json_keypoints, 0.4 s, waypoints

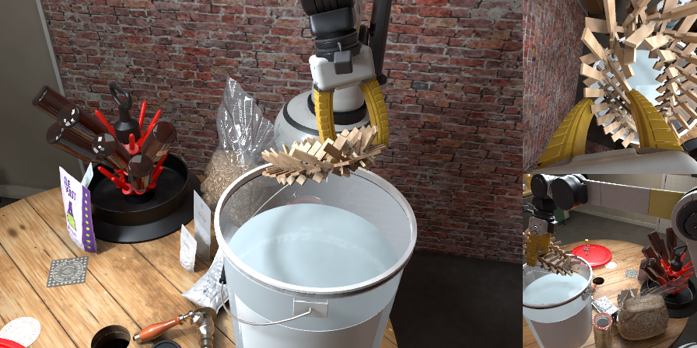R 537 -423 504, 32 6 -95, -39 -90 -19, 59. Camera 1024 -933 969, -67 45 -59, 56 83 -1
{"arm": {"points": [499.1, -430.1, 617.4, 552.7, -387.0, 511.5, 522.2, -458.0, 496.5]}}

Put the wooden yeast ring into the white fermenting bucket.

{"arm": {"points": [500.0, -430.7, 462.3, 551.7, -392.2, 355.3, 524.9, -454.7, 342.3]}}
